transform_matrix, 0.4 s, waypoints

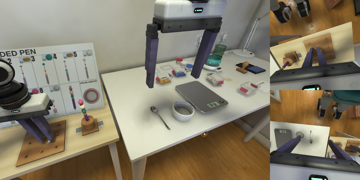R 384 -215 1022, 0 0 -100, 0 100 0, 128. L 480 189 808, 0 -1 -100, 10 99 -1, 19. Base. Camera 152 -28 1197, 75 -25 -61, -32 -95 0
right matrix: -1.000 0.000 0.001 0.384 0.000 1.000 0.000 -0.215 -0.001 0.000 -1.000 1.022; gripper: 0.128
left matrix: -0.995 0.100 0.003 0.480 0.100 0.995 -0.007 0.189 -0.004 -0.006 -1.000 0.808; gripper: 0.019
base: 0.000 0.000 0.000

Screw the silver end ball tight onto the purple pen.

right matrix: -1.000 0.000 0.000 0.384 0.000 1.000 0.000 -0.215 0.000 0.000 -1.000 1.022
left matrix: -0.945 0.328 0.004 0.480 0.328 0.945 0.001 0.189 -0.004 0.002 -1.000 0.807
